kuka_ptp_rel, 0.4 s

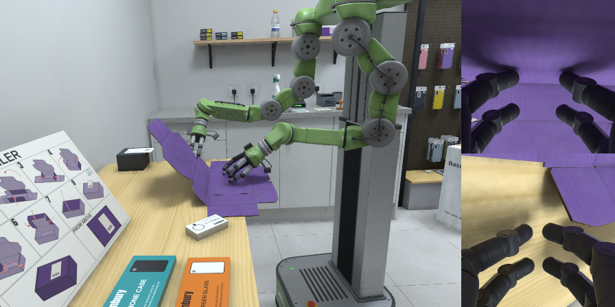R joints 10 3 40 56 72 -107 -63, 594 -131 40, 26 57 -78, -9 82 57, 8, tips 18 -12 147, 18 12 147, -18 12 147, -18 -12 146. L joints -27 -44 36 100 -14 -50 -44, 467 86 30, 82 -7 -57, 8 100 -1, 36, tips 18 26 147, 18 -25 147, -18 -26 147, -18 26 147. Torso joints 721. Base. Camera 590 1178 404, -12 -96 -26, -99 13 -4

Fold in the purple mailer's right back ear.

R: PTP_REL {A1 -3.95, A2 -4.30, A3 0.84, A4 3.54, A5 -3.28, A6 3.69, A7 1.98}
R: GRIP(8.2)
L: PTP_REL {A1 -0.01, A2 -0.07, A3 0.07, A4 0.06, A5 0.21, A6 -0.10, A7 -0.30}
L: GRIP(42.5)
L: SET_thumb({thumb_x 0.9, thumb_y -0.6, thumb_z -0.3})
L: SET_index({index_x 0.0, index_y -1.1, index_z -0.2})
